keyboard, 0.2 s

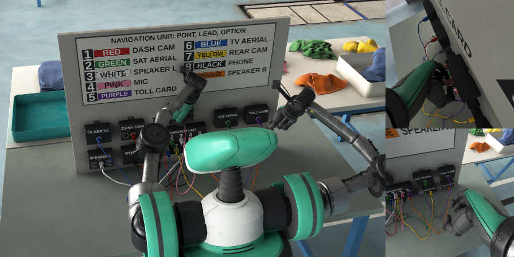R 296 978 1417, -54 84 -3, 34 25 91, 12, tips 17 28 106, 18 66 108, 6 43 75, -10 40 66, -21 39 59. L -2 1038 1546, 31 87 38, 88 -42 24, 8, tips 15 -31 106, 18 -64 108, 6 -44 65, -10 -43 57, -22 -41 52. Base. Camera 1272, 2 57 82, 100 -3 0

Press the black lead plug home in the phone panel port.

L> thumb 1 0 1 middle 0 0 3 ring 0 2 1 little 1 1 4
